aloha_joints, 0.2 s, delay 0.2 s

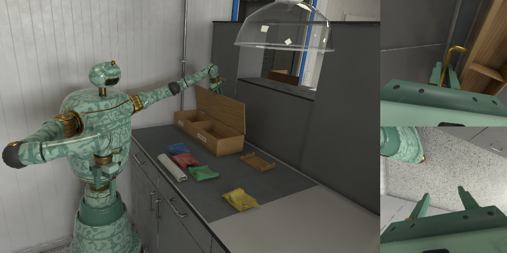R joints 98 70 -80 115 -128 124 -87, 424 -342 1040, -1 0 -100, 100 -1 -1, 68. L joints 128 72 -85 42 -160 116 -108, 418 779 1204, 23 38 -89, -47 -76 -45, 14. Torso joints 315. Base. Camera 1125 -976 1644, -44 83 -34, 87 49 5
[2.241, 1.255, -1.484, 0.727, -2.790, 2.024, -1.890, 0.13, 1.712, 1.215, -1.394, 2.001, -2.239, 2.156, -1.519, 0.62, 0.315, 0.000, 0.000, 0.000]

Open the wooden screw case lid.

[2.261, 1.240, -1.524, 0.696, -2.759, 2.002, -1.886, 0.20, 1.712, 1.215, -1.394, 2.002, -2.239, 2.156, -1.518, 0.62, 0.315, 0.000, 0.000, 0.000]
